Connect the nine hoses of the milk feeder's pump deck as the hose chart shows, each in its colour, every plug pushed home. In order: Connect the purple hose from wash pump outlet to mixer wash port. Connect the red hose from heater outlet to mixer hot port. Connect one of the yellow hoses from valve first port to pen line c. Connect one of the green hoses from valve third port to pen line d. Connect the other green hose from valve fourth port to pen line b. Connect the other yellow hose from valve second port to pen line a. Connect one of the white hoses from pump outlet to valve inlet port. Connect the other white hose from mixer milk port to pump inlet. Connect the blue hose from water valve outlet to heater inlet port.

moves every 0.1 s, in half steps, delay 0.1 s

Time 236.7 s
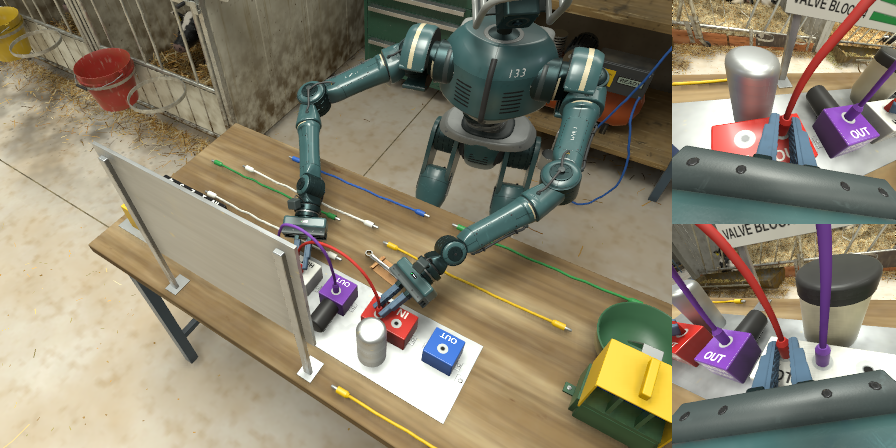C549 R461746428486539409401500515014e470708551 L509746394422541452448500585014e617705452

R502494498498500500500
hold
hold
R502494498498500500513 L502492502500500500513
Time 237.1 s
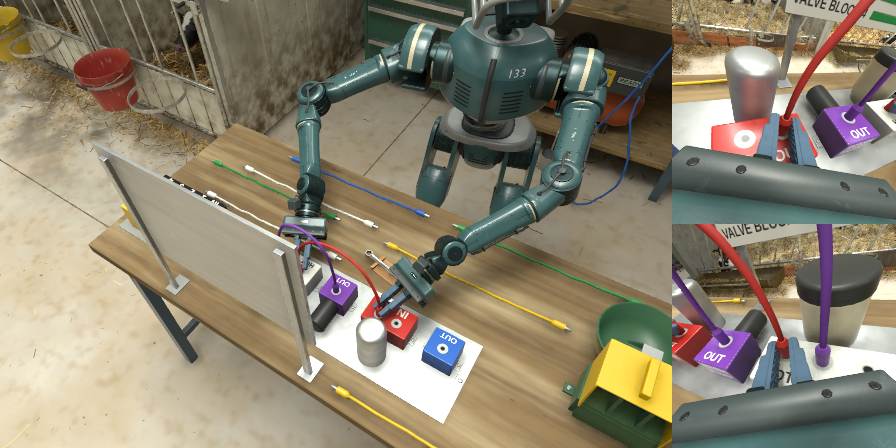C549 R461746428486539409401500516014e470708551 L509746394422541452448500585014e617705453

hold
L502494502
hold
R499500504 L502502502
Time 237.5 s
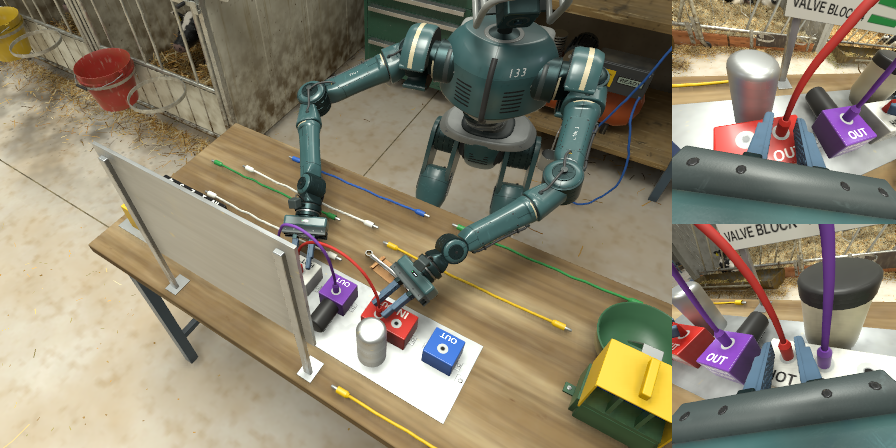C549 R461745428486538409401500515027e471708551 L509745394422541452448500585027e618704452

R503494524 L519496512
R508490547 L540490524
R511484569 L563478535502500498500
R514476581502498500503 L575474543504500491503e592486474
